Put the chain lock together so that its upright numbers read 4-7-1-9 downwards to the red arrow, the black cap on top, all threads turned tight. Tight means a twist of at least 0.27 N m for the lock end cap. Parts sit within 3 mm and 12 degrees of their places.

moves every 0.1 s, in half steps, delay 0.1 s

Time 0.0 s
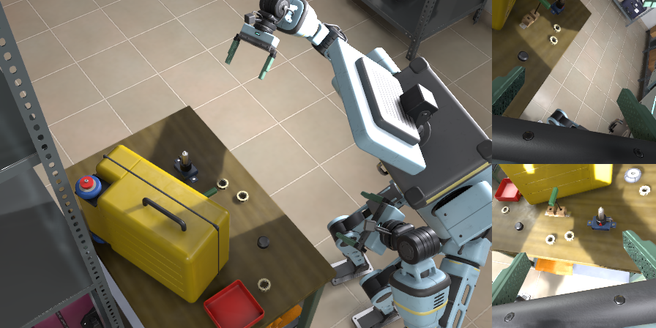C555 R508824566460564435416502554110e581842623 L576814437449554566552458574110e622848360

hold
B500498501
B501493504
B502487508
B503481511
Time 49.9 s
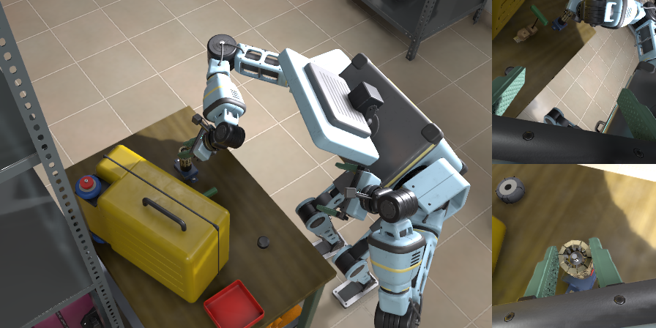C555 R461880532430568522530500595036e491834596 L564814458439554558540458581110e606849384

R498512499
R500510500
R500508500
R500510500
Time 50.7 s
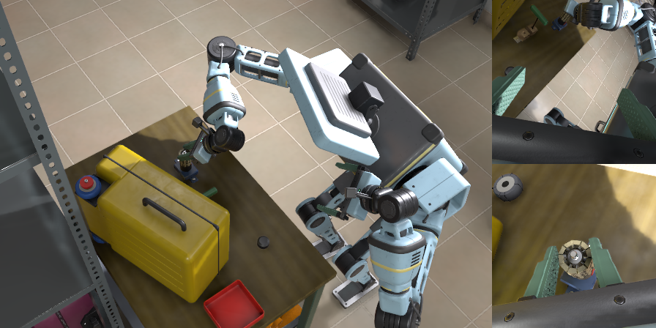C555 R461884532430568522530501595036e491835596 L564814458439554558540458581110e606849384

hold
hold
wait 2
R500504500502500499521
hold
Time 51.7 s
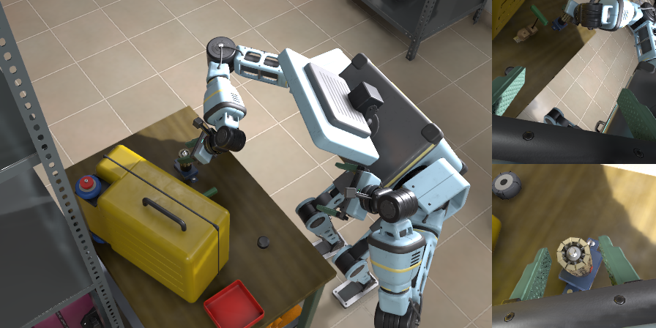C555 R462883531431568523530499595057e490835594 L564814458439554558540458581110e606849384

R565482456494494484500e491456458
R578484445493494479500e491440443
R584488441494494477500e497432437
R586490439495492476500e499442437
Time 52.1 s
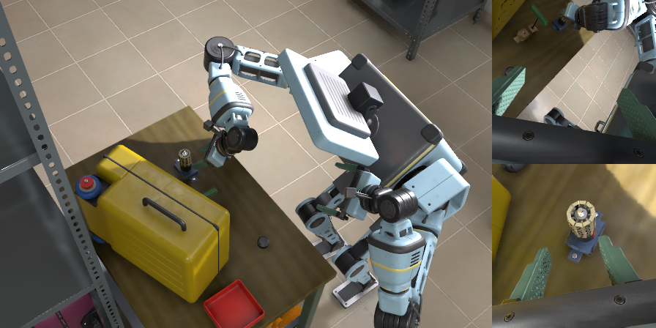C555 R476880522437576517526500596057e488827586 L564814458439554558540458581110e606849384

R586490439493492473500e498468441
R586494439495492474500e497488439
R579498435495492476500e498496435
R574512432495492474500e497508437
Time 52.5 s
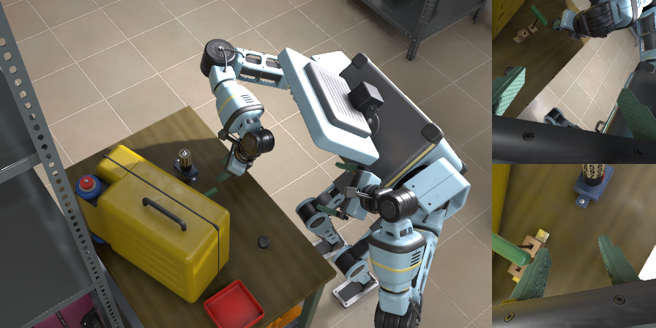C555 R495877509452587511520499598057e488818572 L564814458439554558541458581110e606848384

R563524426495492474500e501514432
R554538422495492474500
R550544421495492474500
R548546420495492476500
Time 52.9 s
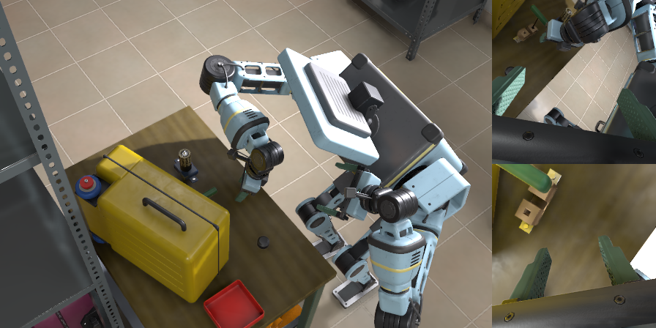C555 R508881496467594506515499599057e488821557 L564814458439554558540458581110e606849384

R550546421496492476500
R550544421497492474500
R547542424496492476500e517538440
R540538432496492478500e516532451
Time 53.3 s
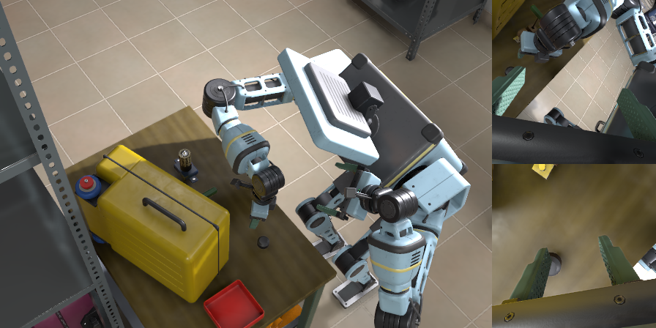C555 R519891478485599503509499600057e490831542 L564814458439554558540458581110e606849384

R531528451499494483500
R517518470499498489500
R508508486
hold
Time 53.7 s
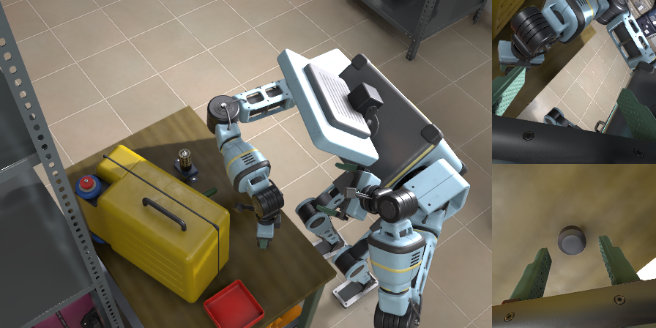C555 R527899464500600501504499600057e493837533 L564814458439554558540458581110e606849384

hold
hold
R499510502498500501500
R499520502
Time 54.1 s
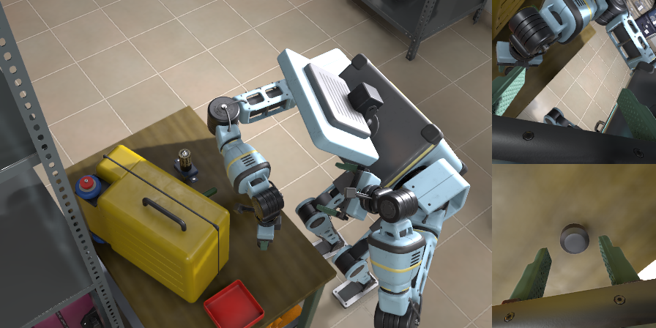C555 R527900464500600501504499600057e494837532 L564814458439554558540458581110e606849384

R499528502
R498530501
R500526500
R500516500
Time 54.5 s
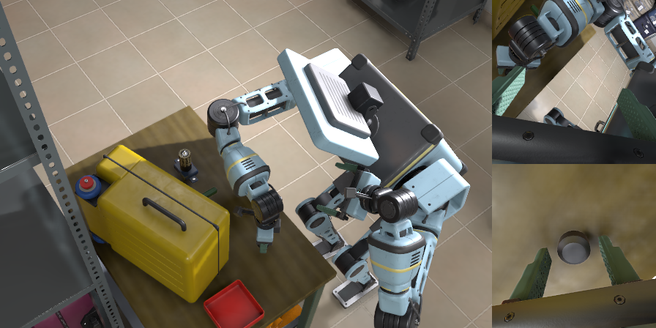C555 R527906464500600500504500600057e493840533 L564814458439554558540458581110e606849384

R500508500
hold
hold
R500500500500500500465
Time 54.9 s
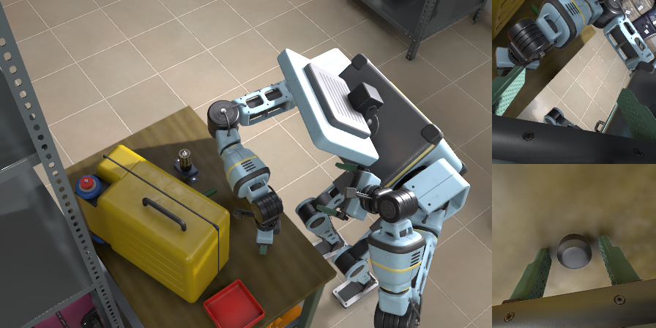C555 R527907464500600500504500600057e494841533 L564814458439554558540458581110e606849384

hold
hold
hold
hold
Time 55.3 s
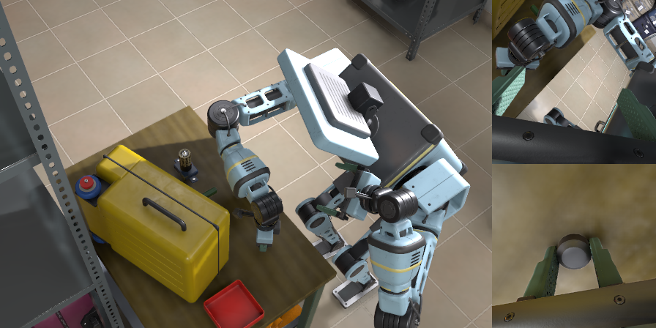C555 R527907464500600500504500600037e494841533 L564814458439554558540458581110e606849384

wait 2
R499494502500498500500
R496486507500496500500
R486476519500490500500
R474470534500484500500
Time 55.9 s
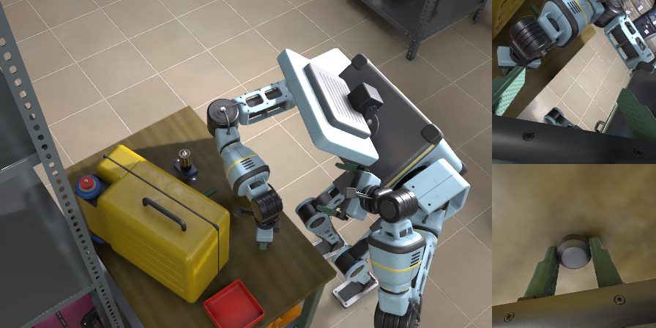C555 R526905465500600500502500600036e493841534 L564814458439554558540458581110e606849384

R462466552498476499500
R452468565500470500500
R448470573500466500500e481476582
R448468573500464500500e483474587
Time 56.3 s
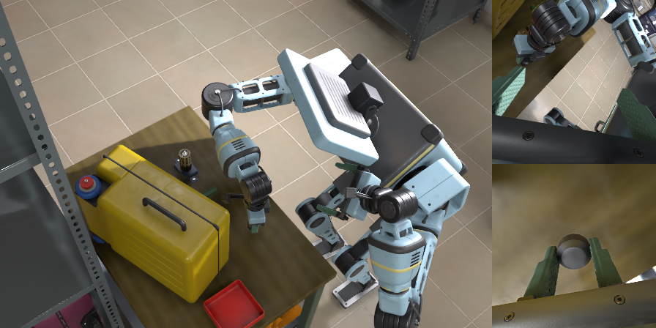C555 R517898478500600500482500598036e489837546 L564814458439554558540458581110e606849384

R448468573500464500500e489480588
R448470573500466500500e495488584
R446470572500466500500e500484587
R448472574502466501500
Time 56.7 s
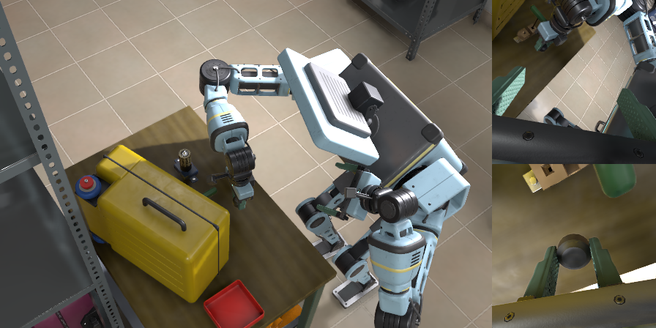C555 R506891494500600499456501590036e486832566 L564814458439554558540458581110e606849384

R448468573500464500500
R450470573500464500500
R449470571500466500500
R449470571500466500500
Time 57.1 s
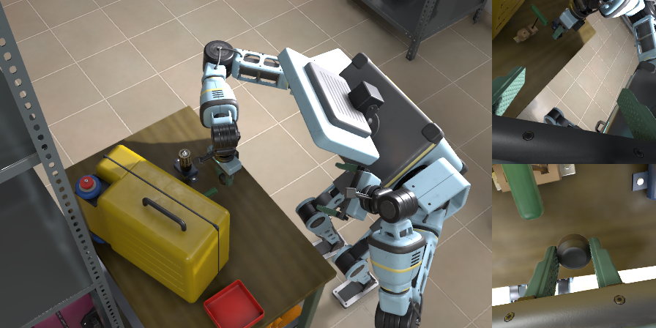C555 R494884510500600499434501575036e488830585 L564814458439554558540458581110e607849384

R447470570500466500500
R445470569502464501500
R439476562500464500500e520494547
R432482549500466500500e515494534
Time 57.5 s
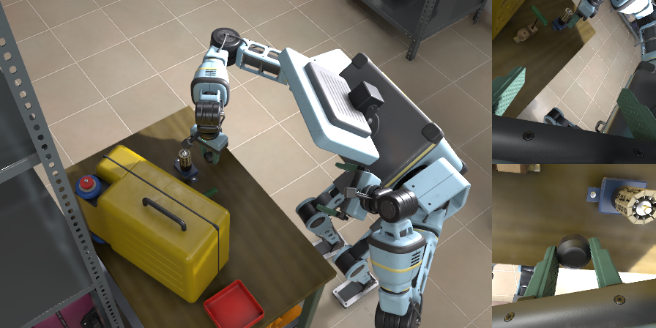C555 R482878525501600500416501555036e493830600 L564814458439554558540458581110e606849384

R427490535499468502500e508498517
R427496523499470502500
R442500513500476500500
R463500506500484500500
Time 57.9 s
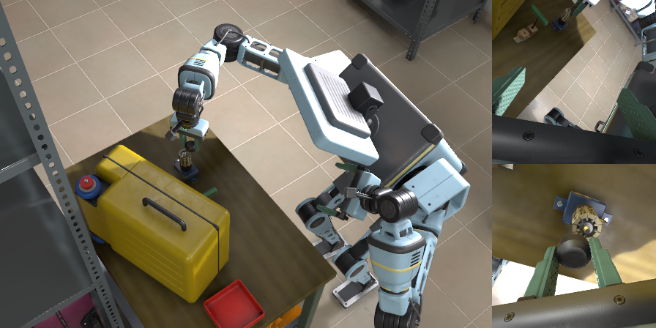C555 R466876532501600499406501534036e495829604 L564814458439554558540458581110e606849384

R482500503
hold
hold
hold
R501502498
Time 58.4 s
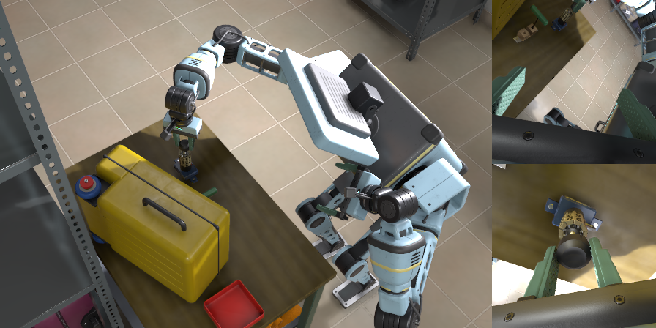C555 R463876533501600500405501530036e494830603 L564814458439554558540458581110e606849384

R499506496
R498508493
R496508493
R496508493
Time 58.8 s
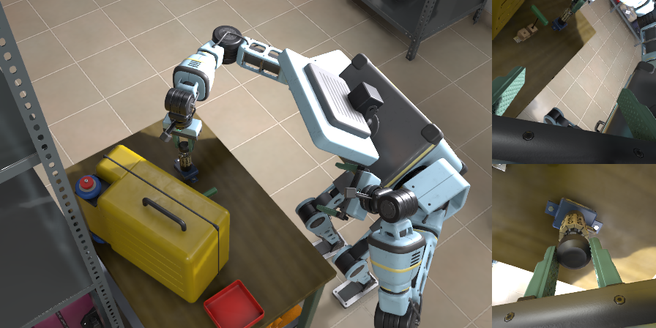C555 R463877532501600500405501530036e494830602 L564814458439554558540458581110e606849384

R498508493
R499508496
R501510498
R501510502
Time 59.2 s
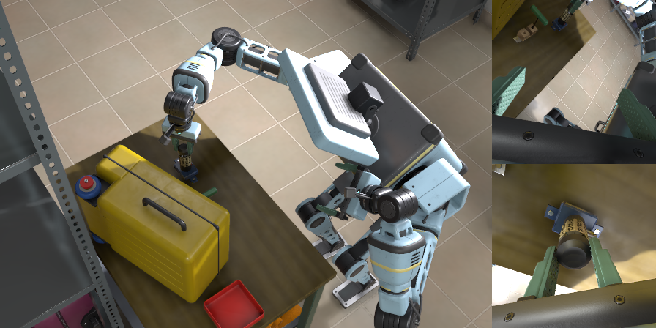C555 R462879531501600500405501530036e493830601 L564814458439554558540458581110e606849384

R503510505
R503510503
R503510503
R501510504
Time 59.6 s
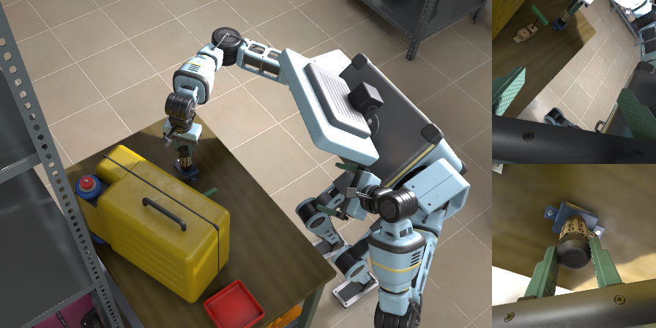C555 R463881531500600500405501530037e493831602 L564814458439554558540458581110e606849384

R503512505
R503516505
R500500500500500500500
hold
hold
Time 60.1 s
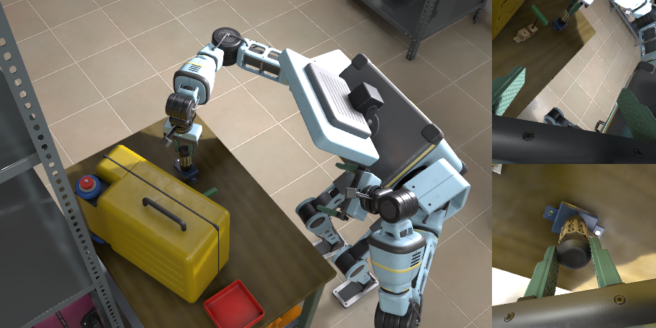C555 R463881531500600500405500530036e493832602 L564814458439554558540458581110e606849384

hold
R499500502
R499500502500514500507
R499502502500556500500
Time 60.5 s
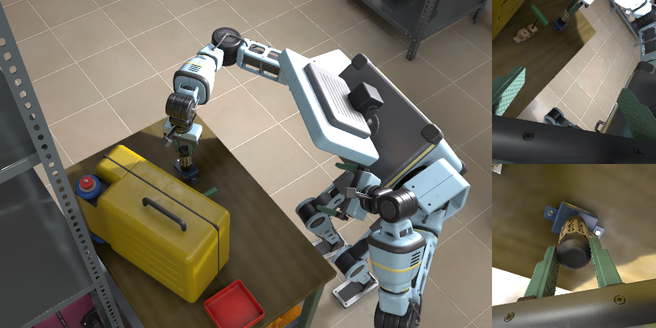C555 R463881531500600499405500531036e493832602 L564814458439554558540458581110e606849384

R499502502500592500500
R499504502502606499500e500498500
R499504502502608499500
R499504502501610498500
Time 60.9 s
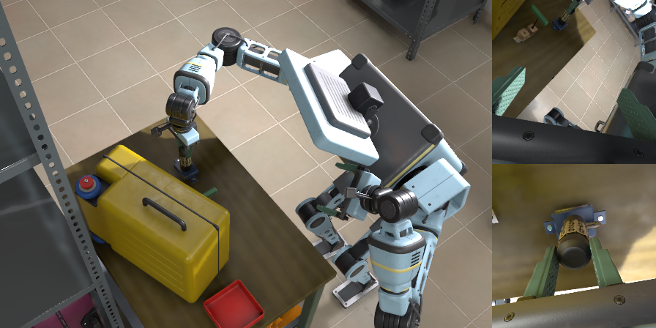C555 R463882531499600499446500584037e494832602 L564814458439554558540458581110e606849384

R499504502501610498500e501496502
R499504502502610499500
R500504500502608499500
R500504500501608498500
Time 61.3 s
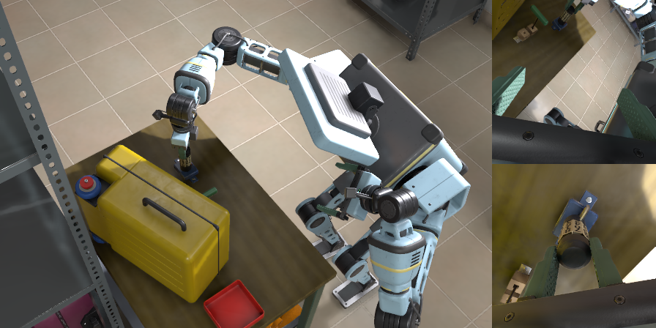C555 R463882531499600500526501596037e494831602 L564814458439554558541458581110e606849384

R500504500501608498500e500496500
R500504500501610496500
R500504500501584496510
R500504500501500498500
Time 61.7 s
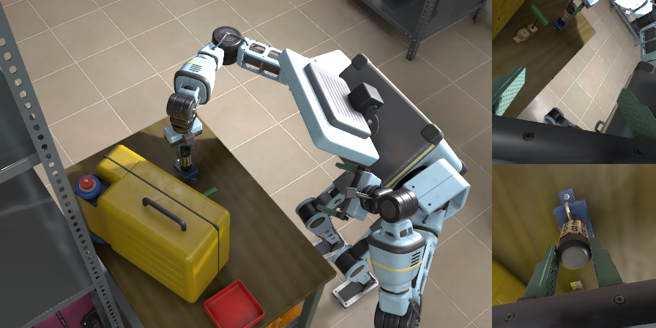C555 R463882531499600500588501548037e494831602 L564814458439554558540458581110e606849384

R500504500501424498500
R500498500500394500500e500500500
R500498500500390500500
R500498500500390500500
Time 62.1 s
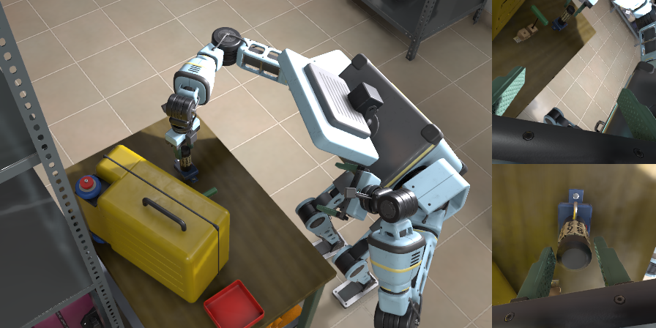C555 R463882531499600500560500580047e493831602 L564814458439554558540458581110e606849384

R500500500500388500500e500498500
R501500498498390501500
R501498498498390501500
R500500500500392500500
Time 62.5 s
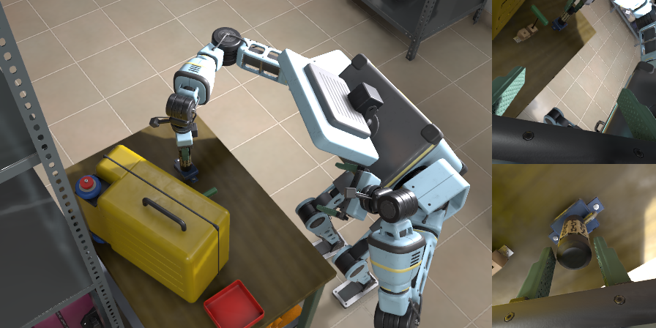C555 R463882531499600499470500595047e494831602 L564814458439554558540458581110e606849384

R500500500500392500500e501496502
R500498500498390499500
R500498500498390501500
R500500500499390502500
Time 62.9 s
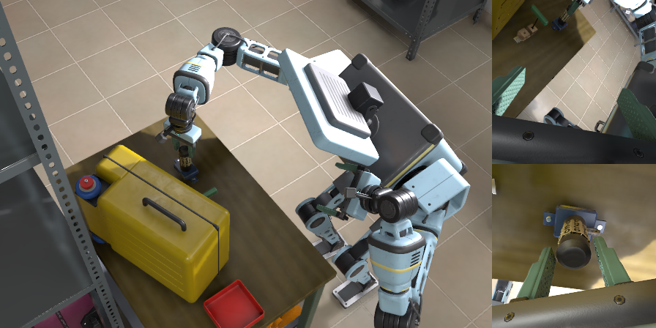C555 R463881531500600499409501542047e493831602 L564814458439554558540458581110e606849384

R500500500499392502500e500498500
R500500500500392500500
R500498500500390500500
R500498500498388499500
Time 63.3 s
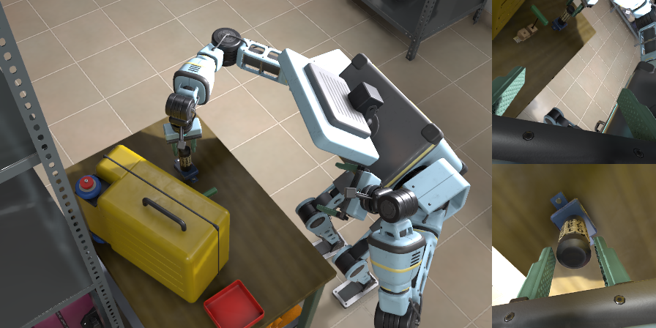C555 R463881531500600500408500462047e493832602 L564814458439554558540458581110e606849384

R500500500498390499500e500498500
R499500502499392502500
R500498500499392502500
R500500500500390500500
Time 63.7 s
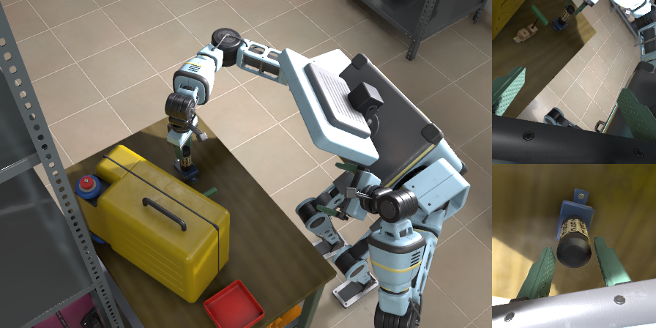C555 R463881531500600500466500406047e493832602 L564814458439554558540458581110e606849384

R500500500500390500500e500498500
R500498500498390499500
R500498500498418499487
R500500500500500500500
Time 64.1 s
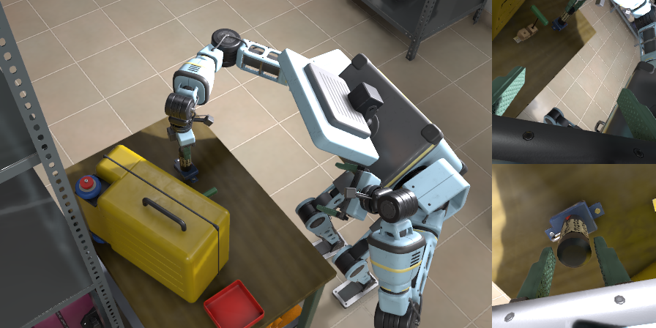C555 R463881531501600500545500411047e493832602 L564814458439554558540458581110e606849384

R500500500502576501500
R500500500502608501500e501494502
R500500500502612499500
R500500500502610499500
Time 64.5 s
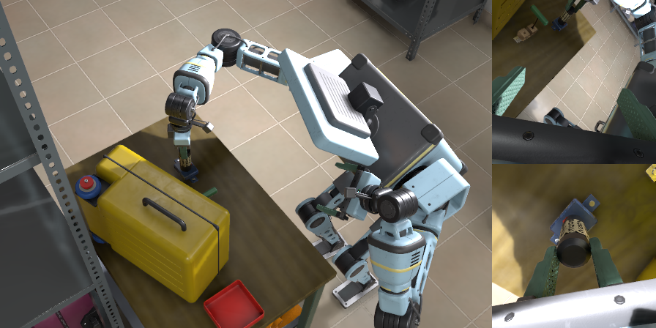C555 R463881531500600499493499400037e493833602 L564814458439554558540458581110e606849384

R500500500502610499500
R500500500502610499500e501494502
R500500500502610499500
R500500500502608499500
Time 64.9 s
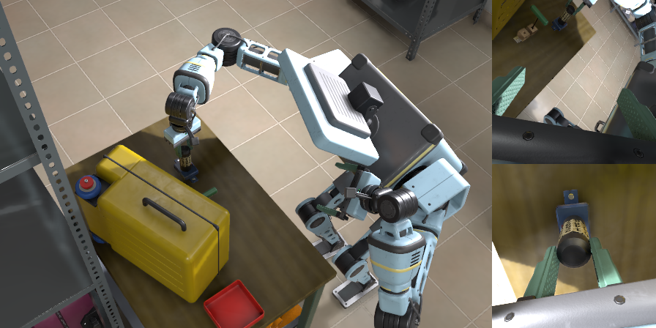C555 R463881531500600499422499438037e494832602 L564814458439554558540458581110e606849384

R500500500502610499500
R500500500502610499500e500494500
R500500500503610497500
R500500500501610496500
